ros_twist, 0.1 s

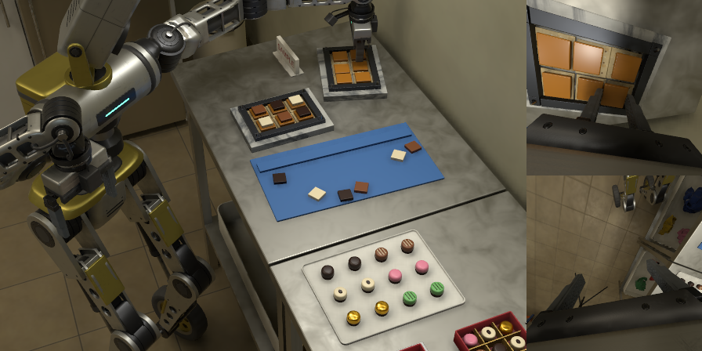R 329 -289 315, 0 0 -100, 0 100 0, 110. L 292 724 49, -6 8 -100, -61 78 10, 40. Base. Camera 1203 -876 1329, -45 57 -69, 81 59 -4

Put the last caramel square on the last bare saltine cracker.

right_twist: {linear: {x: 0.000, y: 0.000, z: 0.000}, angular: {x: 0.00, y: 0.00, z: 0.00}}
right_gripper: {position: 0.110}
left_twist: {linear: {x: -0.024, y: 0.030, z: -0.006}, angular: {x: -0.25, y: -0.18, z: 0.01}}
left_gripper: {position: 0.037}
cmd_vel: {linear: {x: 0.000, y: 0.000}, angular: {z: 0.00}}
